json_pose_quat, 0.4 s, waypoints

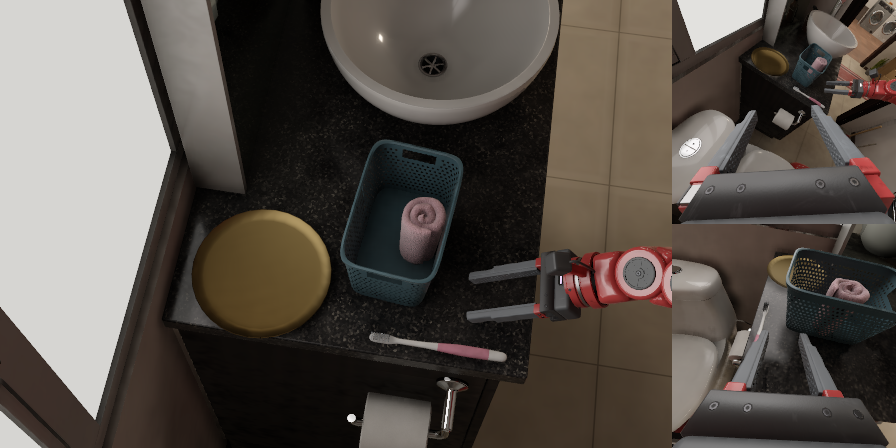R 479 -395 78, 82 3 -57, 6 -100 3, 44. L 617 -14 261, 15 -81 -57, -79 -44 41, 80. Camera 558 140 1344, 9 -43 -90, -99 -17 -2
{"right": {"position": [0.479, -0.395, 0.078], "rotation": [0.003, -0.887, -0.033, -0.462], "gripper": 0.044}, "left": {"position": [0.617, -0.014, 0.261], "rotation": [0.378, 0.807, -0.367, 0.267], "gripper": 0.080}}

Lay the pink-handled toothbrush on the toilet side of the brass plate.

{"right": {"position": [0.491, -0.340, 0.031], "rotation": [-0.003, -0.886, 0.003, -0.463]}, "left": {"rotation": [0.378, 0.806, -0.367, 0.268]}}
